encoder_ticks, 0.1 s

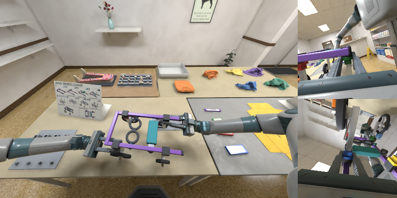R joints 74 52 -124 106 40 57 5, 481 -96 228, 8 97 24, -98 12 -18, 34. L joints 55 65 -107 111 7 60 24, 345 155 192, -16 -97 18, -98 12 -18, 34. Torso joints 805. Base. Head 0 43. Camera 139 0 710, 73 0 -68, 0 -100 0
2887,2644,636,3254,2508,2695,2111,34,2673,2791,832,3306,2132,2728,2323,34,805,0,0,2048,2047,2535

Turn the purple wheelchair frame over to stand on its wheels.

2842,2626,635,3221,2527,2708,2170,0,2665,2791,815,3308,2158,2726,2386,0,806,0,0,2048,2047,2535
